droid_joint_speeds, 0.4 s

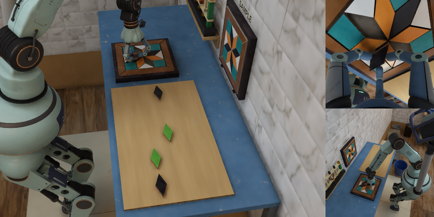R joints -35 30 112 -19 32 117, 361 244 42, 4 -8 -100, 40 -91 9, 35, tips 0 -28 133, 21 12 132, -21 12 132. Torso joints 254. Base. Camera 249 -1085 1003, 13 71 -69, 99 -17 1

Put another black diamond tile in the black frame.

[0.19, 0.01, 0.01, 0.72, -0.11, -0.79, 0.86, 0.000, 0.000, 0.000, 0.000, 0.000, 0.000, 0.000, 0.000, 0.000, 0.000, 0.000, 0.000, 0.000]
